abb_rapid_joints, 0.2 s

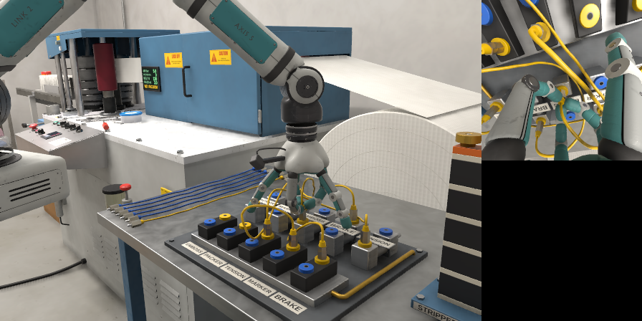R joints 51 40 91 0 48 -53, 431 -456 874, 1 -1 -100, 100 3 1, 8, tips 0 -13 131, 98 -32 140, 8 8 129, -8 9 129, -98 -32 140. Torso joints 654. Base. Camera -289 -756 1189, 82 50 -26, 51 -86 -3
MoveAbsJ [50.9,40.4,91.4,0.1,47.6,-52.9], vmax, fine, tool0;
g_MoveTo 8.2;
Set_thumb [0.0,-12.6,131.1];
Set_index [98.2,-32.1,140.3];
Set_middle [7.9,8.4,128.7];
Set_ring [-8.1,9.1,128.7];
Set_little [-98.1,-31.7,140.1];
Set_torso [654.5];
Set_base [0.0,0.0,0.0];

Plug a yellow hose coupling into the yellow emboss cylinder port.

MoveAbsJ [50.9,41.4,91.5,0.0,47.1,-52.7], vmax, fine, tool0;
g_MoveTo 0.0;
Set_thumb [0.0,-2.1,122.4];
Set_index [95.5,-30.8,141.5];
Set_middle [2.0,2.7,125.0];
Set_ring [-1.6,2.2,124.2];
Set_little [-95.3,-30.6,141.5];
Set_torso [653.4];
Set_base [0.1,0.0,0.0];
